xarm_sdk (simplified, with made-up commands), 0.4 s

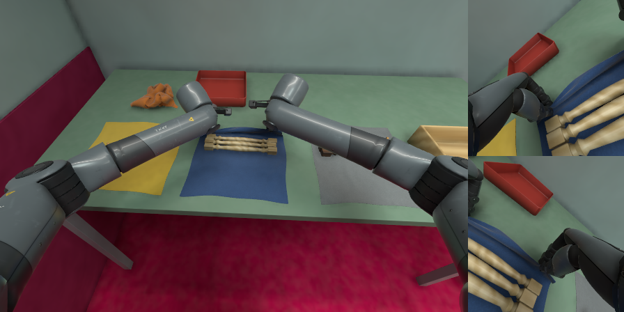R 696 -124 45, -2 0 -100, 100 -6 -2, 0, tips 15 40 124, 24 49 124, 6 50 125, -13 48 121. L 711 79 17, -1 -2 -100, -100 6 1, 0, tips 17 -39 124, 24 -53 126, 6 -52 125, -13 -48 121. Base. Head 0 49. Camera 127 0 537, 66 0 -75, 0 -100 0
right.set_servo_cartesian([695.8, -124.3, 45.1, -178.7, -0.1, 86.5])
right.set_gripper_position(0)
right.move_thumb(15.0, 39.5, 124.0)
right.move_index(23.6, 49.1, 124.4)
right.move_middle(5.6, 50.3, 124.9)
right.move_ring(-12.6, 47.9, 121.1)
left.set_servo_cartesian([711.1, 79.4, 16.7, 179.3, -1.0, -93.4])
left.set_gripper_position(0)
left.move_thumb(16.6, -38.7, 124.3)
left.move_index(24.0, -53.1, 125.6)
left.move_middle(5.6, -52.1, 124.7)
left.move_ring(-12.6, -47.8, 121.2)
base.move(0.0, 0.0, 0.0)
head.move(0.1, 48.7)

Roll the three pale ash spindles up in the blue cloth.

right.set_servo_cartesian([696.4, -124.4, 44.5, -178.7, -0.1, 86.5])
right.move_thumb(22.7, 78.6, 102.6)
right.move_index(21.9, 27.7, 113.3)
right.move_middle(5.6, 37.5, 118.2)
right.move_ring(-13.1, 47.8, 121.2)
left.set_servo_cartesian([709.8, 80.6, 20.9, 179.1, -1.0, -93.3])
left.set_gripper_position(2)
left.move_thumb(17.8, -52.0, 119.5)
left.move_index(22.9, -42.6, 121.6)
left.move_middle(5.6, -48.8, 123.2)
left.move_ring(-13.1, -47.7, 121.2)
head.move(0.2, 48.6)
